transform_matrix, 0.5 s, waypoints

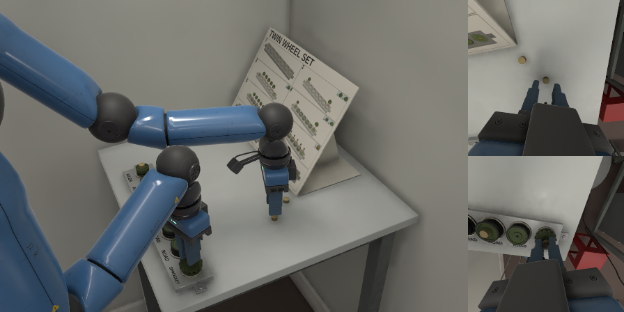R 365 -62 858, 0 0 -100, 26 -97 0, 14. L 599 -15 846, 0 0 -100, -43 -90 0, 29. Base. Camera 131 -712 1596, 38 71 -59, 87 -49 -4
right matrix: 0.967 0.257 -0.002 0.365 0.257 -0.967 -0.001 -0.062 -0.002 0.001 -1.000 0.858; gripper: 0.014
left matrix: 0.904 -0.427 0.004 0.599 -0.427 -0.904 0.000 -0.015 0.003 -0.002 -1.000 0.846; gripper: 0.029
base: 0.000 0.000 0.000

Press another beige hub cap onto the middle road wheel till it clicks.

right matrix: 0.966 0.257 -0.001 0.365 0.257 -0.966 -0.001 -0.061 -0.001 0.001 -1.000 0.848; gripper: 0.000
left matrix: 0.904 -0.427 0.002 0.599 -0.427 -0.904 0.000 -0.016 0.002 -0.001 -1.000 0.816; gripper: 0.000
